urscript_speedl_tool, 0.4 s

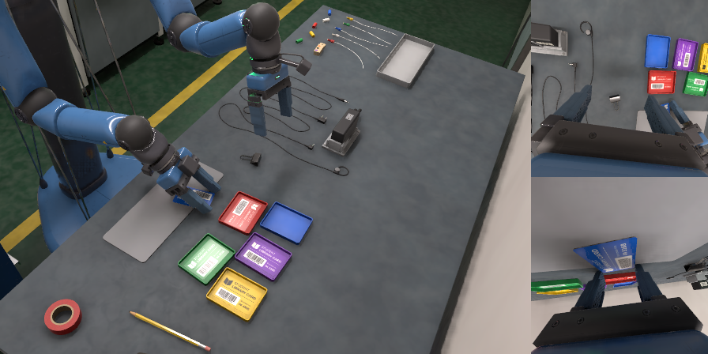R -70 832 673, 71 68 -19, 26 0 97, 54. L 69 702 805, 19 95 -26, -59 -10 -80, 94. Camera 851, 5 74 67, 100 -7 0

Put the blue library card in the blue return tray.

speedl(in_tool([-0.020, 0.000, -0.018, 0.00, 0.00, 0.00]), a=5) # right
rq_move(123) # right
speedl(in_tool([0.000, 0.000, 0.000, 0.00, 0.00, 0.00]), a=5) # left
rq_move(0) # left
